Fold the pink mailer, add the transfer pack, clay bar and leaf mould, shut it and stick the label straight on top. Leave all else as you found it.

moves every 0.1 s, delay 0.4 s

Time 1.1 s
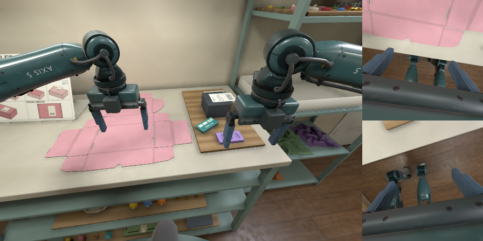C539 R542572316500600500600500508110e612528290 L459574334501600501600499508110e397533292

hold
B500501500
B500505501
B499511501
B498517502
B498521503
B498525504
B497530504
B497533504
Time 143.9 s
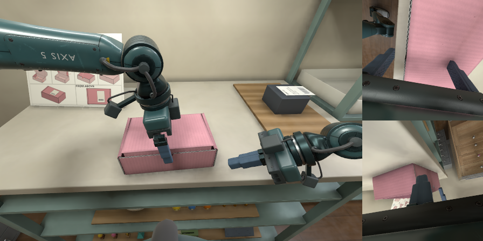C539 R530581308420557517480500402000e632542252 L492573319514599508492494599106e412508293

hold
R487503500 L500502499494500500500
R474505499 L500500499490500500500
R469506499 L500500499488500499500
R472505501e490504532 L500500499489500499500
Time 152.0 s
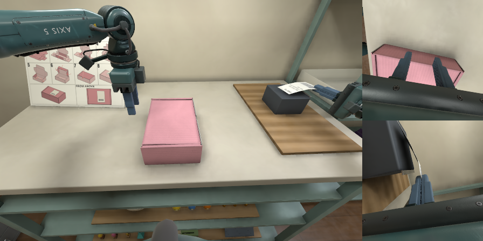C539 R627565382460500592500400500000e630549261 L465563347497600500497500600039e412512295

R459498499499498496500
R457498497499498496500
R456498496500499496500
R455498495500499496500
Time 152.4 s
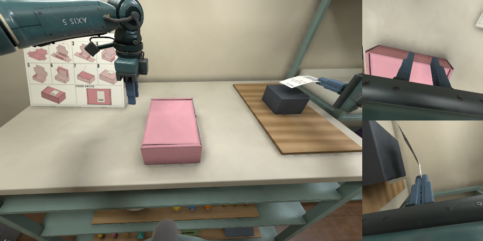C539 R621557380459502591498400501000e631545256 L464560352490599499497500600034e419510297

R455498494500499496500
R454497493500500495500
R453497493500500495500
R453495493501500495500
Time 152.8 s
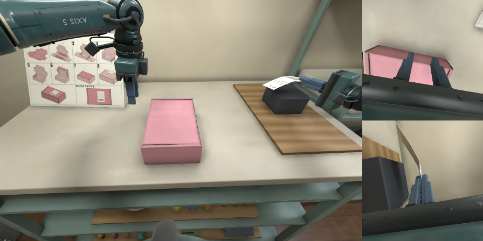C539 R604556379458505590492400502000e632544254 L464560352490599500497500600034e419510297

R453494493502501495500
R452494492502502495500
R452494491502502495500
R452493490502502496500
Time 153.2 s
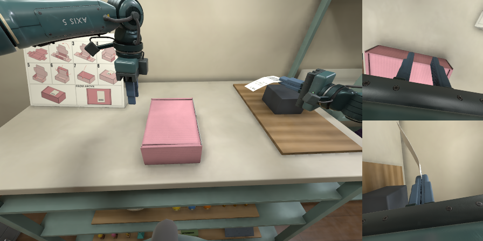C539 R584555376458508590485401502000e631544255 L464560352490599500497500600034e419510297

R453494490502502496500
R453494489502501497500
R453496488502501498500
R455498486501501498500
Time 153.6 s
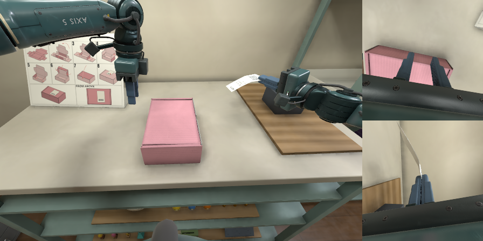C539 R564552373461508592478402499000e630545261 L464560352490599500497500600034e419510297

R456500485500501498500
R456501484
R457503484500500499500
R458505483499500498500
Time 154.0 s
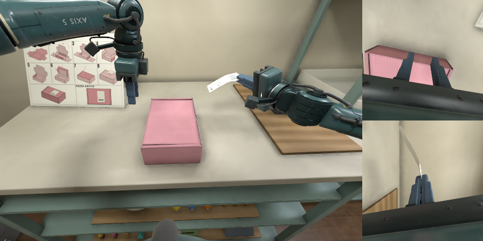C539 R544550368463507593474404497000e625548272 L464560352490599500497500600034e419510297

R460505481499499498500
R462505480499498498500e472504526
R465506479498498497500
R467507479499498497500
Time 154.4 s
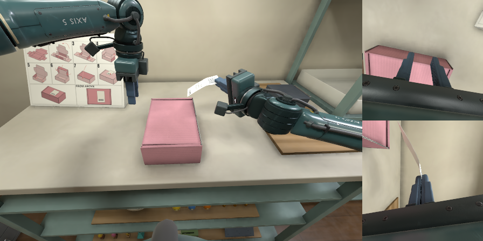C539 R526551362464508593472404497000e616553285 L464560352490599500497500600034e419510297

R470506479499498497500
R482504487
hold
hold
